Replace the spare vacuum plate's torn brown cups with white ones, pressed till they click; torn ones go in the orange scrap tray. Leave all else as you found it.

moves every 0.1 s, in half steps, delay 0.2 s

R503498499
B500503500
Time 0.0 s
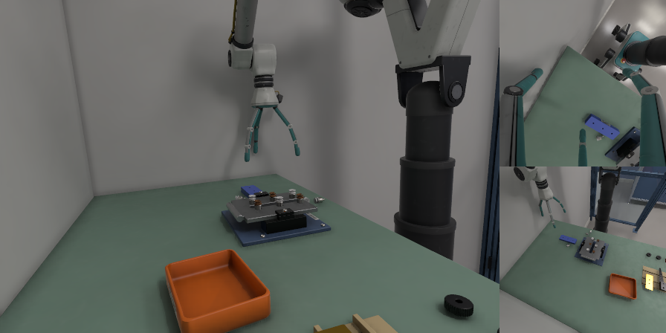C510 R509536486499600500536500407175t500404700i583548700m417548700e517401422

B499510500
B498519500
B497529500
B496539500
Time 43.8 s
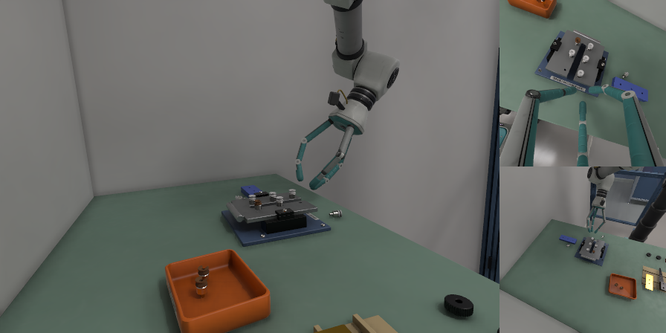C510 R533544414439578485476500597029t500479699i518511700m482510700e543438359

R553522483539472528500
R535514489531480522500e530562481
R518508494519488514500
hold
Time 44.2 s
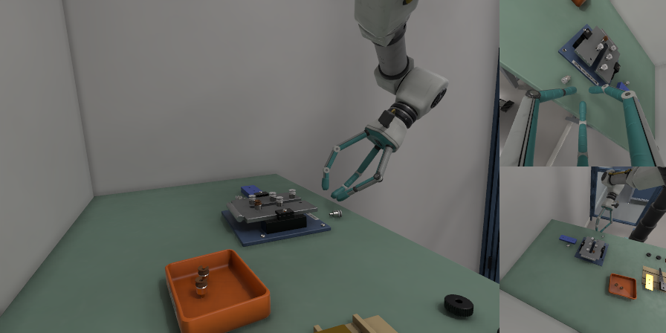C510 R544549411429569491461470587029t500479699i518511700m482510700e551454353

R503502499503498502500
hold
hold
hold
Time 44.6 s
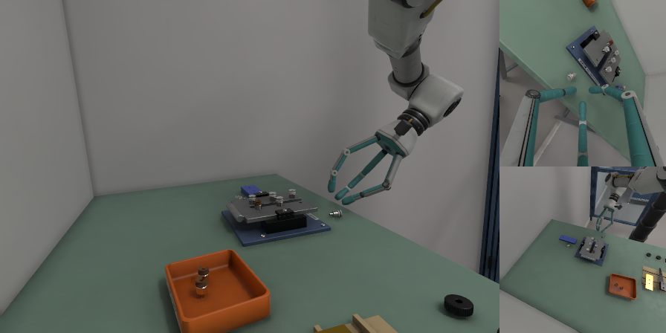C510 R545550410426567493459463583029t500479699i518511700m482510700e551456352

R491490488
R482486475502504501500
R492488455502506501500
R508496444
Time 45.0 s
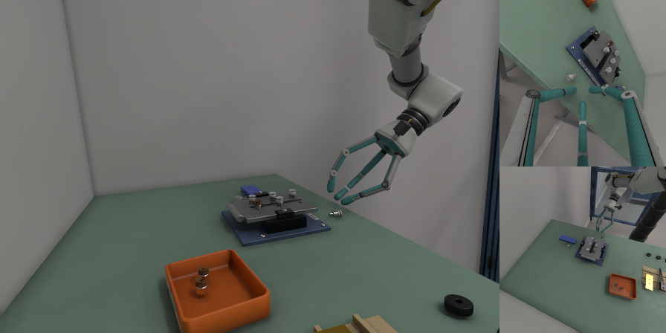C510 R543549409426567493459463583029t500479699i518511700m482510700e551454350

R521502450500504500500e512480470
R522504464500504500500
R517504480
hold
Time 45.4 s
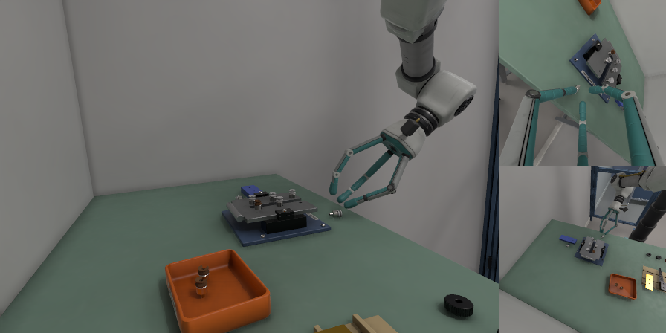C510 R545549401426567496462462584029t500479699i518511700m482510700e554449344

R505500496
hold
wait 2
R492510498499504502500
R482520496499506502500
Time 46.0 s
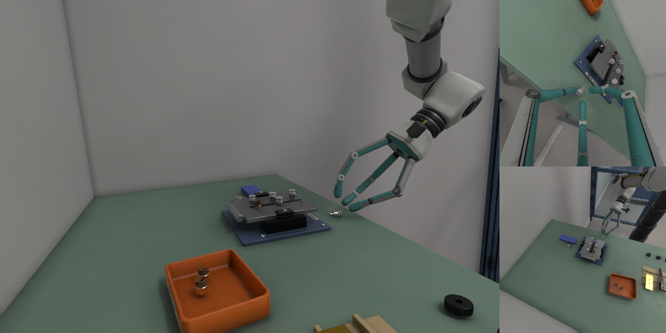C510 R546550400426567496462463585029t500479699i518511700m482510700e554449343

R477524495499506502500
R480520495500504500500t500502500i497498500m502499500
R488514497t500504500i495497500m504497500
R494508499t500504500
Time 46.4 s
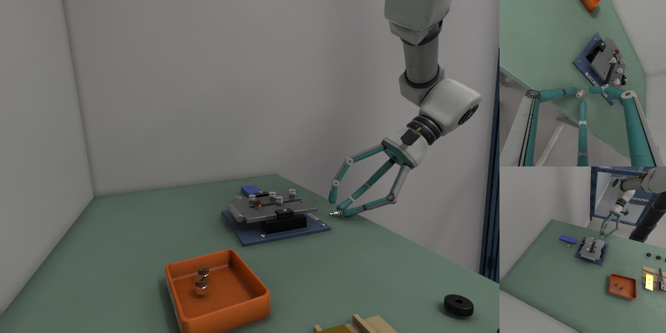C510 R542554399425567498465463586028t500480699i517510700m482510700e554449343

R500506500t500504500i495497499m504497500
R502508501t500503500i495497499m504498500
R502508501t500503501i495497500m504498500
R502508501t500497501m499499500
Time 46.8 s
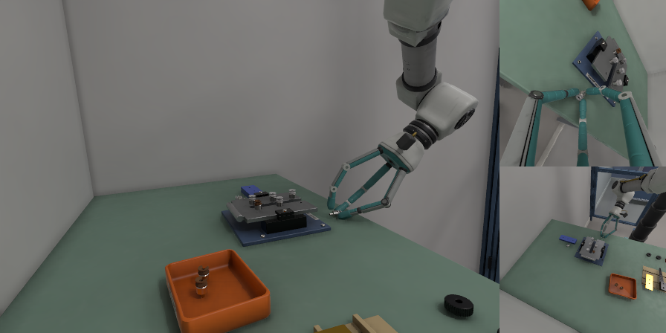C510 R541555399425566498465463586014t500487699i511507699m488508699e554449343

Ri496498500
Rt500501500i496497498m504495498
Rt500502500i495497498m505494498
hold
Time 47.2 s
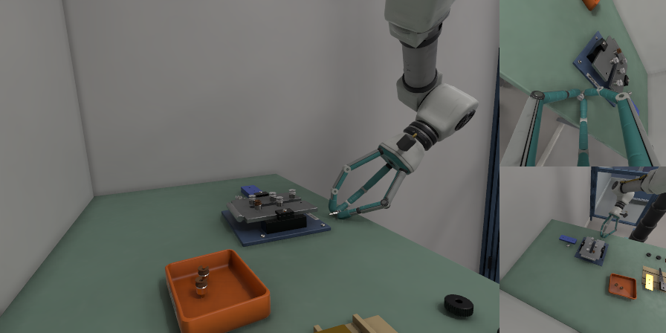C510 R541555399425566498465463586012t500488698i509505700m489509699e554450343

hold
hold
R502500501e494494506
R502494501
R502486501
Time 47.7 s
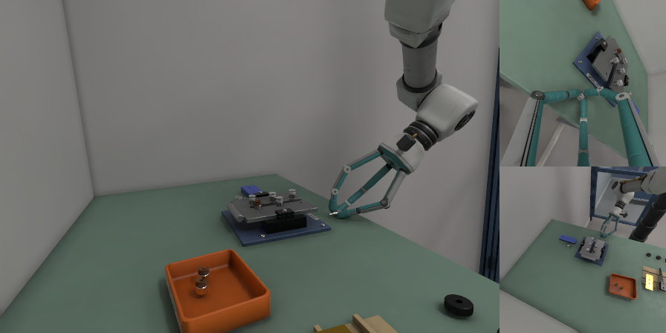C510 R541555399425566498465463586011t500489698i509505699m489509699e554450343

R503478499
R503470499t500503499i498499499m505496499
R504470498
R504478498t500504499i500500499
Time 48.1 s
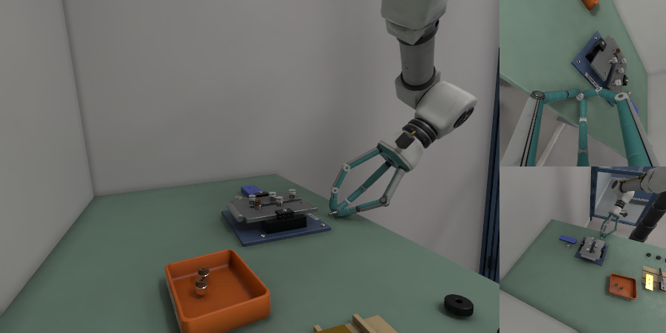C510 R541553399426567499465463586010t500487699i506504699m489507699e553447343

hold
R503494499
hold
hold
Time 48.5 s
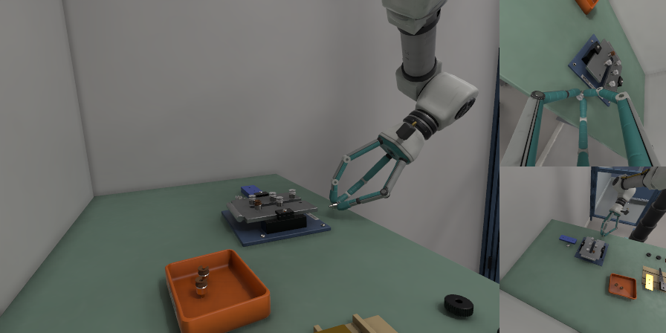C510 R541550399426567499465463586010t500488699i507504698m489508700e553445342

R487478502489506487500
R466458505480510471500t500503499i499499500m504495498e463394529
R429440513469516458500e449330549
R400438521466518449500
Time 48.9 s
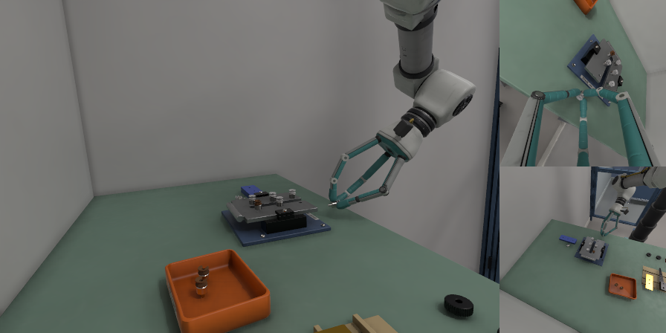C510 R539547399430571497466470589010t500488699i507504698m489508700e551438343

R372438529466520444500
R359444536469520443500
R360450537473522444500i500500501m504495498e485384589
R371456534478524444500e488448565
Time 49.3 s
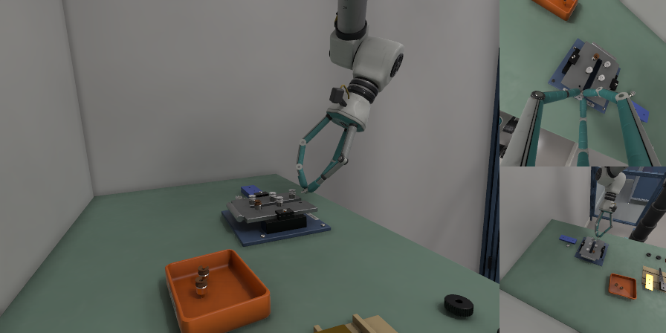C510 R521539403453587485472501596010t500487699i507504698m489508700e544406357

R400466526481524444500e489512526
R435474514483526440500e486564501
R482488498484528438500e484586495
R518496490485528437500e484582507
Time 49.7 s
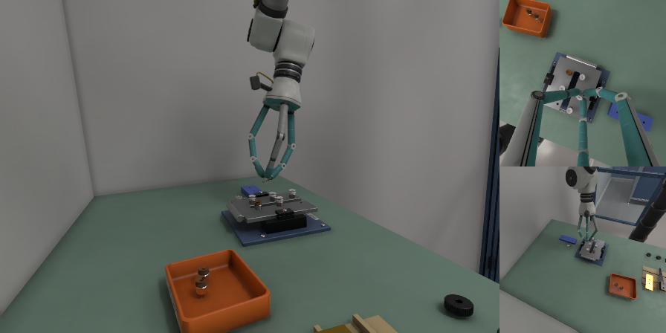C510 R503534408481595475489523597010t500487699i507504699m489508700e543403365

R545506483486528438500e485576517
R558514482489526437500e486588515
R557522479492524441500
R550526479492522444500
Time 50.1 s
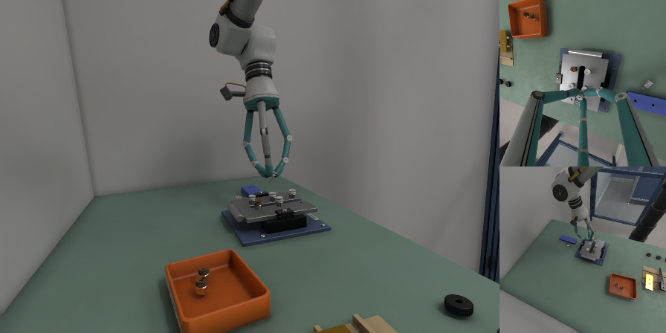C510 R510535405513593467516531594010t500487699i507504699m489508700e541416365

R537528482494518456500
R524524487497512470500
R515516491498506485500
hold
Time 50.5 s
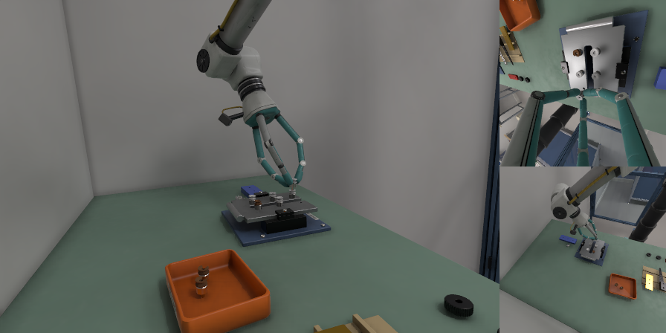C510 R518539401534585460534528590010t500487699i507504699m489508700e539428369

hold
hold
hold
hold
hold
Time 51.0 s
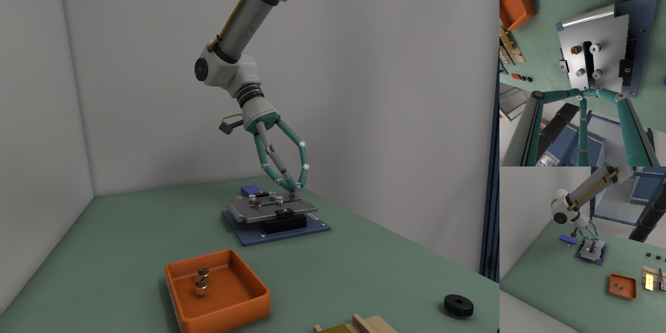C510 R519540400536584459536528589010t500487699i507504699m489508700e539430370

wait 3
R506506494
R510514492e503524499
R511518490e505532496
R510514492e505532496
R507510493e503526499
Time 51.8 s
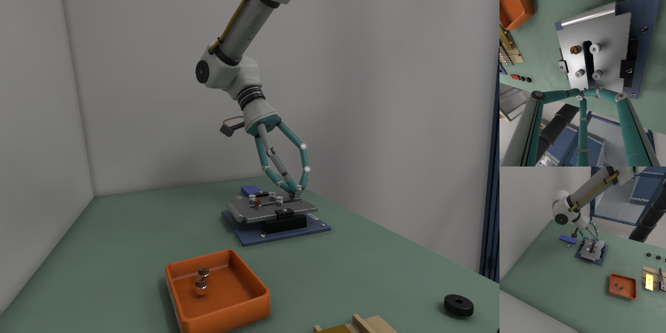C510 R520542400536584459536528589010t500487699i507504699m489508700e540432369

R508508495500502500500
R507506497
R504504498
hold
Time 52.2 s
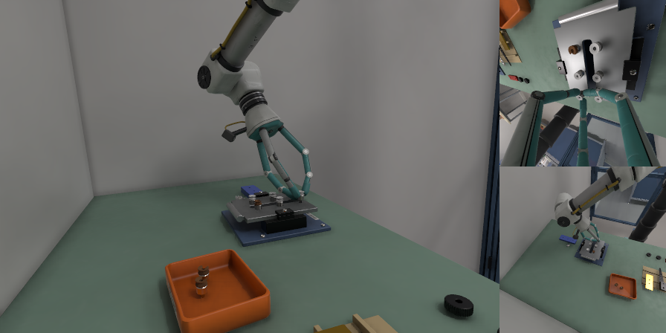C510 R520544399536584459537528589010t500487699i507504699m489507700e540435367

Ri500499499m504494498
hold
hold
R503498499t500507497i496497498m508492496
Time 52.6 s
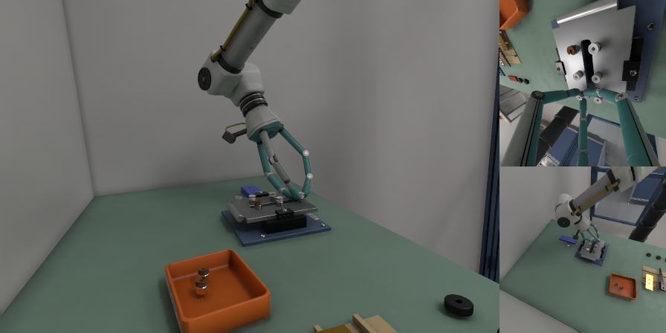C510 R520545399536584459537528589010t500487699i508504699m489507700e540435367

R503500499t500506498i496497499m507494497
Rt500502499i499499499m502498499
Rt500499500i501501500m499500500
Rt500498500i502502500m498500500
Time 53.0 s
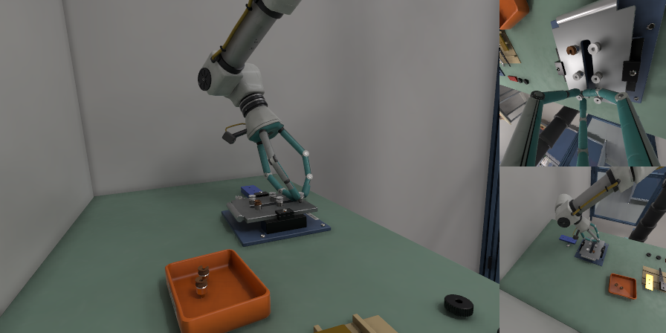C510 R520545399536584459537528589009t500488699i507503698m489507700e540435368

Rt500497500i503502500m498501500
Rt500497500i503502500m497501500
Rt500497500i503501500
Rt500499501i505503501
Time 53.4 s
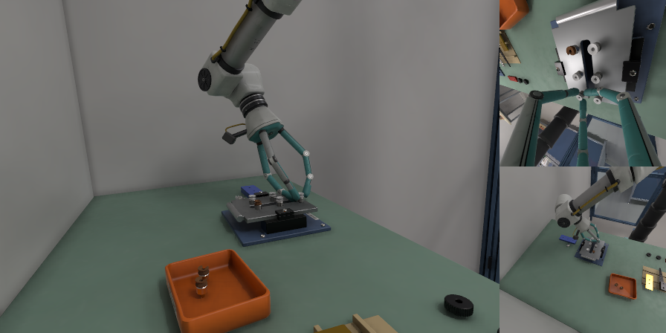C510 R520545399536584459537528589016t500484699i510505698m487509700e540435368

R504496498502500501500
R506484494512500512500
R511470490524500522500i504503502
R515464483539498536500i504503501
R520468482548498544500t500503500i498500501m503498500e573450350
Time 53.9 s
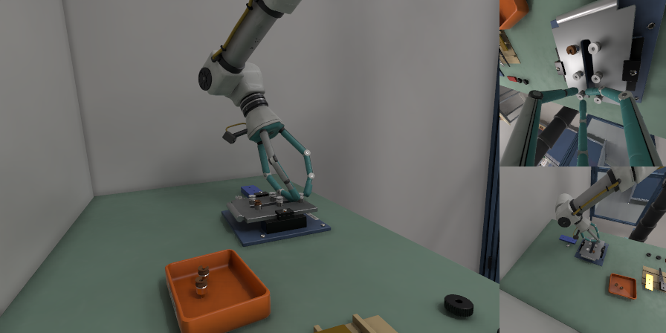C510 R520545399533586462536526590020t500483700i514507699m485509700e542432361

R520476482552498548500t500505500i495498500m505497500e588462348
R518482485549500546500t500505500e594474365
R514494492535500531500t500505500i495497500m505497500e567494414
R508498498t500505500i495497500m505497500
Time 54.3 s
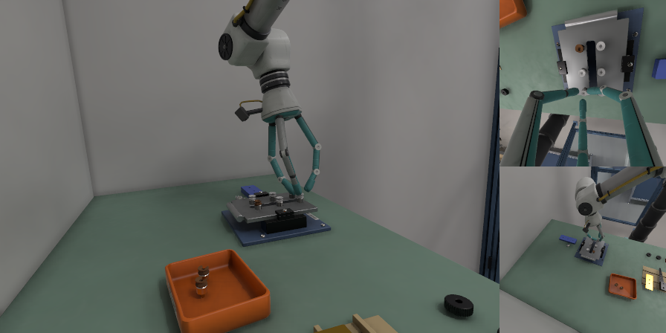C510 R521541397510599488531508595014t500487700i512507700m488507700e555424334

R503508502t500505500i495497500m505497500
R501514503t500505500i495497500m505497500
R502516501t500505500i495497500m504497500
R504514498t500505498i494496497m506496497
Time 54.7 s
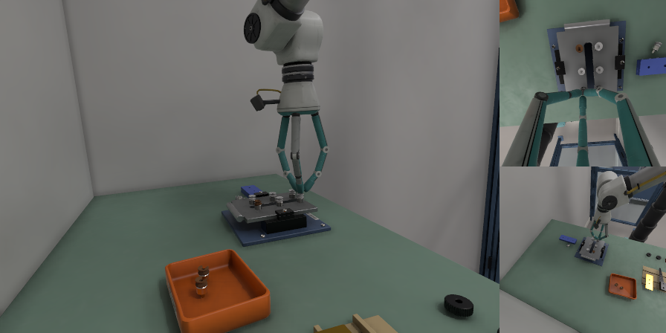C510 R522541398500600500531500595002t500493700i506504700m494504700e560424329

R505518496t500509496i489493495m512493494
R505520496t500510496i488493495m513493494
R504518498t500511496i487492495m514492494
Rt500512495i487492494m516491493
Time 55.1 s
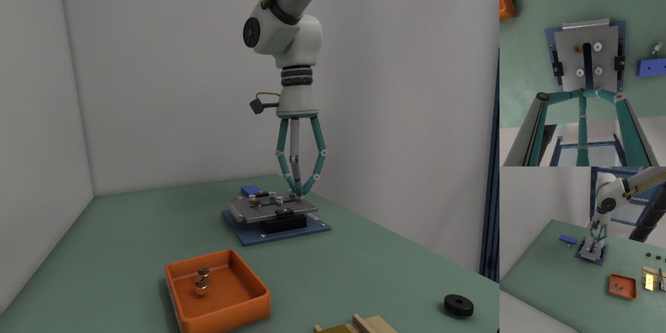C510 R521542398500600500531500595000t500493699i504503698m494503699e559425329

Rt500513495i486491494m517490493
hold
hold
R504504498t500512496i488493495m515491494
R502492497t500506498i495497498m508495497
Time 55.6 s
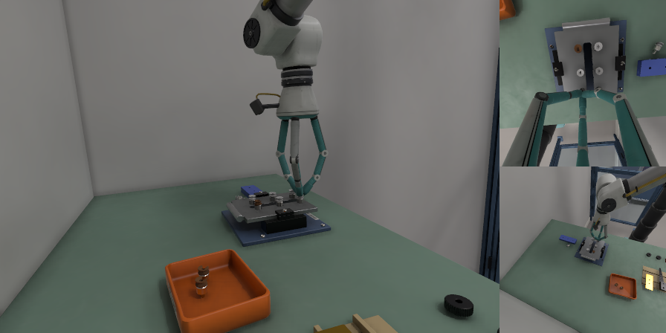C510 R521542398500600500531500595000t500493699i503502698m494503699e559425330

R491480495t500494500i507504501m496503500
R474472489t500488500i513507501m490506500
R442474476m490506500
R414490464e484508518
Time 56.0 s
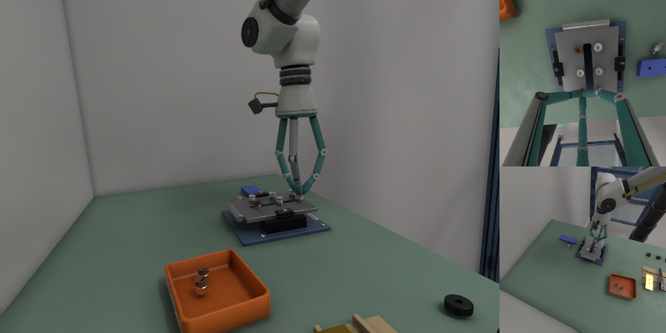C510 R519540397500600500531500595009t500488699i508505699m491505699e560424329

R402506461e476520528
R409518465e478526529
R441528478
R472528488
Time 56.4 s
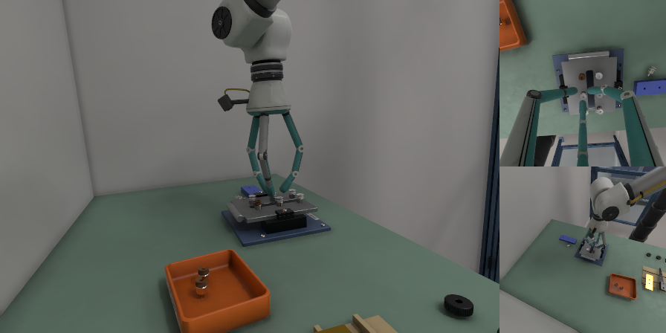C510 R504541392501600500531499595024t500481699i516509699m484509699e557427332

R496522495
R504510498
hold
Rt500502500i498499500m502499500
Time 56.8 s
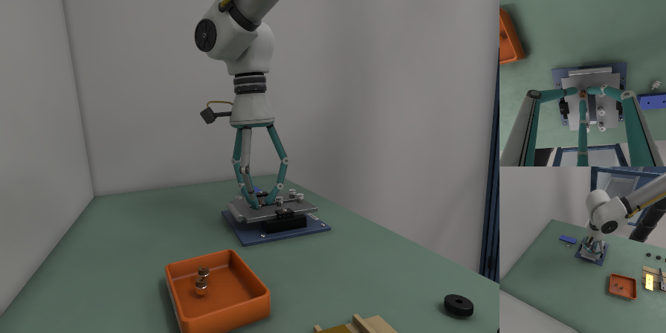C510 R500545391501600500531500595024t500481699i516509699m484509699e556430334

Rt500504500i497498500m504498500
Ri497498500
Rt500504500i497498500m504498500
Rt500504500i497498500m504498500
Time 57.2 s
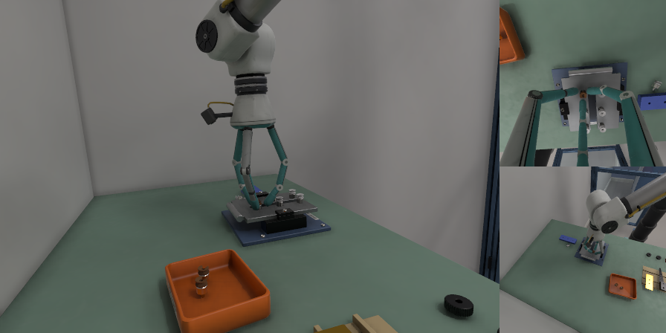C510 R500545391501600500531500595018t500485699i513507699m487508699e556430334

Ri497498500m504498500
Rt500504500i500501500m504498500
Rt500499500i499500500m500499500
Rt500504498i493496497m507496497
Rt500508497i487492495m512493495
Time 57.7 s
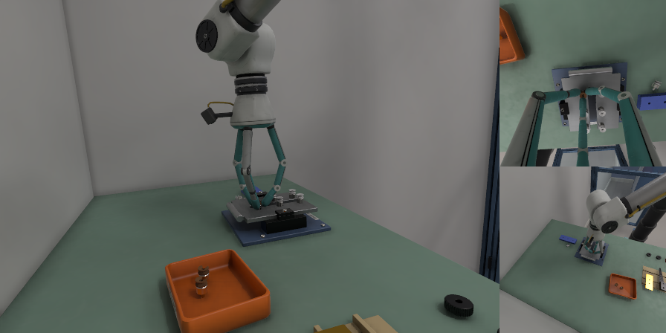C510 R500545391501600500531500595011t500489699i511506699m491506699e556430334

R502498501t500509497m512493495
R503496507i488494496
R506496513
R508496517i489495496
R508498517t500510497i488495496m513494495
Rt500513496i486495495m515494494
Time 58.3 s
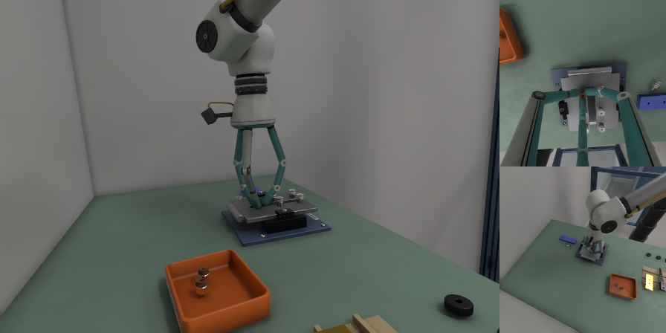C510 R500545391500600500531500595009t500488699i510505699m491504699e556430335

Rt500514495i485494494m516494494
R504500505t500515495
R502500497m515495494
R500498493
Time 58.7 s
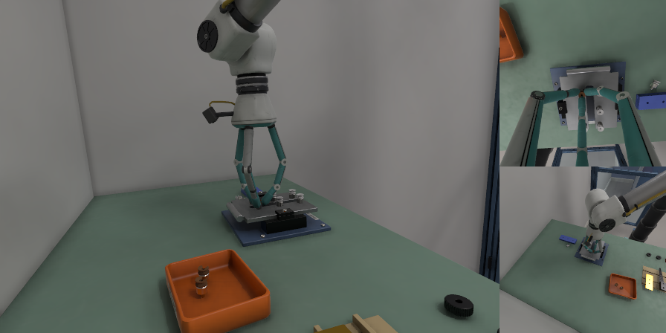C510 R500545392500600499530500595009t500487699i510504699m492503699e555430335

R501494491
R501486494i486492494m515493493
R502476497
R501466498t500508497i490493496m510494496
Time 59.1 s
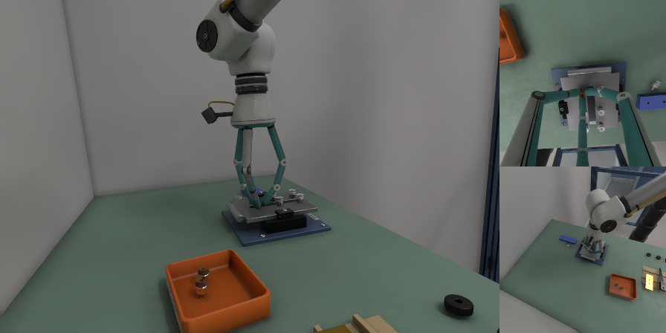C510 R500545391501600500531500595009t500489699i510506699m492505699e556430334

R502460497
R504468498
hold
hold
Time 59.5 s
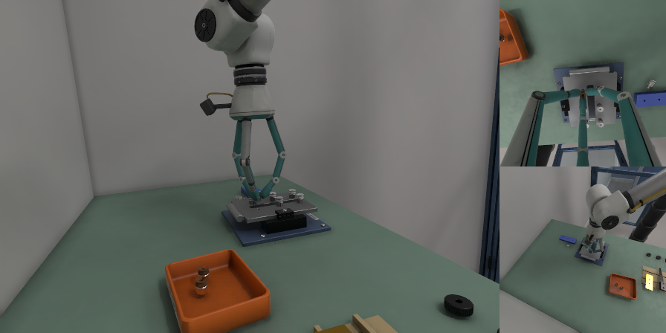C510 R500539391500600500531500595009t500489698i511506699m491505699e557427333

hold
hold
R499498478500488500500e501498498
R493498454500478500500e509496489
R485500413500470500500e517488480
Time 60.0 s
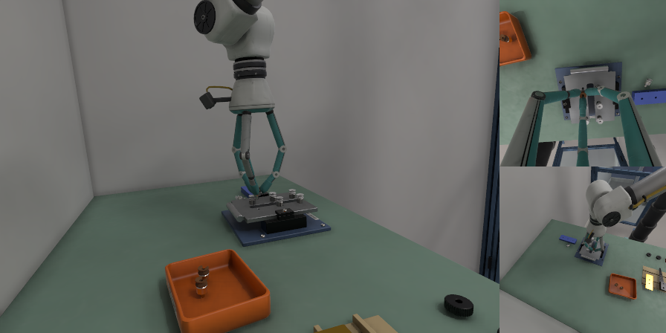C510 R500538391501600500531500595009t500489698i511505699m491505699e557426332

R480502380500468500500e517468480
R475506356500468500500e513450487
R473506345499468502500e509450494
R471510344501468503500e504468498
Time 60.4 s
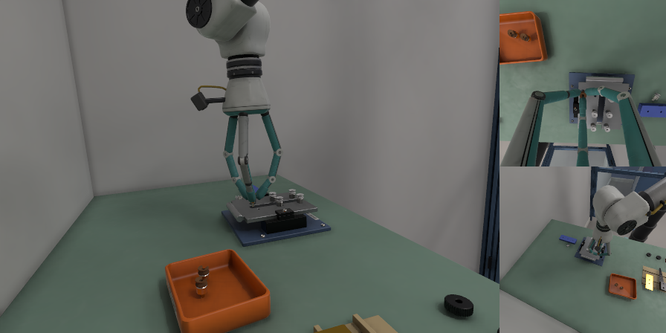C510 R496539376501600500514500599009t500489698i511505699m491505699e560421328

R472516347499468502500e500496500
R475522365499466502500e496516502
R481530390499466502500e497536501
R490534433499474502500e492538505
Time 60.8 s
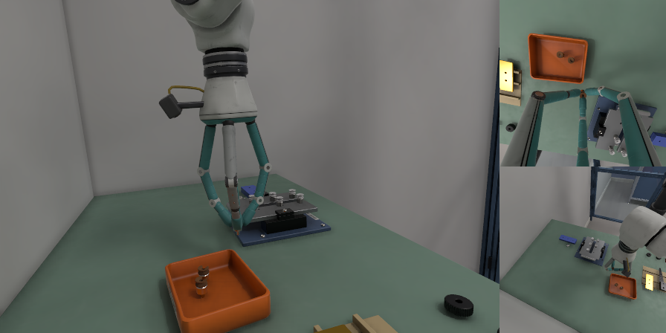C510 R490541349501600500494500600009t500489698i511505699m491505699e561418327

R498536466499484502500
R501524491
hold
hold
